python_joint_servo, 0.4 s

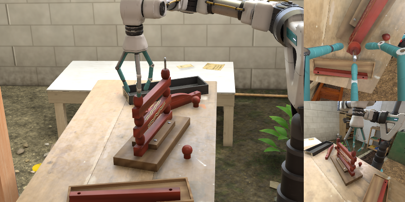R joints 102 36 -87 107 99 -95 -87, 571 -99 1001, 0 0 -100, -94 35 0, 56, tips 0 -35 200, 30 17 199, -29 17 200. Torso joints 318. Base. Camera 494 1457 1612, 2 -92 -39, -100 0 -4
arm.servo_j([1.783, 0.625, -1.527, 1.876, 1.723, -1.663, -1.520])
arm.gripper.move(0.056)
arm.move_thumb(0.000, -0.035, 0.200)
arm.move_index(0.030, 0.017, 0.199)
arm.move_middle(-0.029, 0.017, 0.200)
torso.move(0.318)
base.move(0.000, 0.000, 0.000)

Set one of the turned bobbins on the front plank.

arm.servo_j([1.744, 0.635, -1.566, 1.900, 1.673, -1.611, -1.512])
arm.move_thumb(0.000, -0.034, 0.200)
arm.move_index(0.030, 0.018, 0.200)
arm.move_middle(-0.030, 0.017, 0.200)
